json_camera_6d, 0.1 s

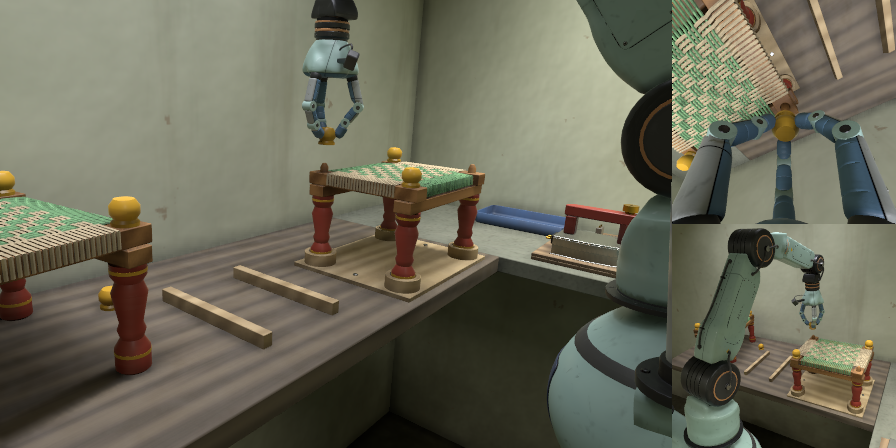R -14 -167 895, -5 97 26, -99 -8 13, 26, tips 0 -19 146, 19 11 145, -19 11 146. Base. Camera 322, 5 -97 -25
{"arm": {"position": [-0.014, -0.167, 0.895], "rotation": [-0.142, 0.249, -0.958, -0.989, -0.081, 0.125], "gripper": 0.026, "thumb": [0.000, -0.019, 0.146], "index": [0.019, 0.011, 0.145], "middle": [-0.019, 0.011, 0.146]}, "base": [0.000, 0.000, 0.000]}

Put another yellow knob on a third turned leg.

{"arm": {"position": [-0.014, -0.164, 0.896], "rotation": [-0.142, 0.250, -0.958, -0.989, -0.080, 0.125], "gripper": 0.012, "thumb": [0.000, -0.012, 0.143], "index": [0.010, 0.006, 0.141], "middle": [-0.009, 0.005, 0.141]}, "base": [0.000, 0.000, 0.000]}
